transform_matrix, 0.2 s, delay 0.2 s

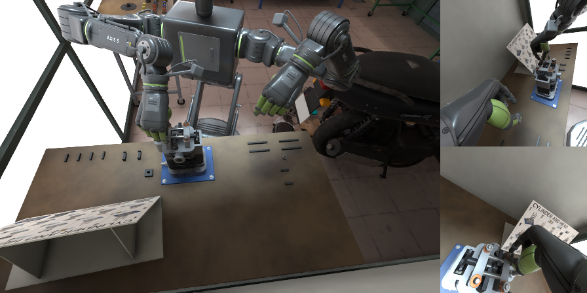R 524 32 1024, 1 0 -100, 99 15 1, 1, tips 9 34 123, 17 55 125, 6 45 63, -10 43 56, -22 41 51. L 404 273 1093, -8 -25 -97, -94 35 -1, 11, tips 15 -28 125, 15 -65 126, 7 -43 74, -10 -40 66, -22 -39 59. Base. Camera 822 247 1498, -54 -10 -83, -24 97 3
right matrix: -0.155 0.988 0.008 0.524 0.988 0.155 -0.002 0.032 -0.004 0.008 -1.000 1.024; gripper: 0.001; thumb: 0.009 0.034 0.123; index: 0.017 0.055 0.125; middle: 0.006 0.045 0.063; ring: -0.010 0.043 0.056; little: -0.022 0.041 0.051
left matrix: -0.336 -0.938 -0.084 0.404 -0.905 0.346 -0.247 0.273 0.261 -0.007 -0.965 1.093; gripper: 0.011; thumb: 0.015 -0.028 0.125; index: 0.015 -0.065 0.126; middle: 0.007 -0.043 0.074; ring: -0.010 -0.040 0.066; little: -0.022 -0.039 0.059
base: 0.000 0.000 0.000

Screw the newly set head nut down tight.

right matrix: -0.152 0.988 0.007 0.524 0.988 0.152 -0.005 0.032 -0.006 0.006 -1.000 1.025; gripper: 0.005; thumb: 0.009 0.030 0.123; index: 0.017 0.059 0.125; little: -0.021 0.041 0.052
left matrix: -0.336 -0.938 -0.084 0.404 -0.905 0.346 -0.247 0.273 0.260 -0.007 -0.965 1.093; index: 0.015 -0.065 0.125; middle: 0.006 -0.044 0.074; little: -0.021 -0.039 0.059
